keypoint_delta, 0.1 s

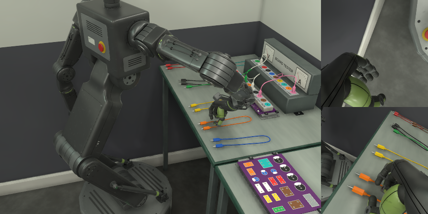R 216 840 1138, -27 96 -8, -27 0 96, 12, tips 17 28 106, 17 66 108, 6 43 74, -10 40 66, -21 39 60. L -523 1230 1411, -33 65 -68, 6 -71 -71, 36, tips 15 -21 124, 21 -72 126, 4 -73 125, -12 -73 122, -27 -75 109. Base. Camera 1668, 0 55 83, 100 1 0

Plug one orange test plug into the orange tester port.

R485513493497500504500500495t500500500i500500500m500500500r500500499l500500500 L500500500500497497500503503t500500500i500500500m500499500r500500500l500499500
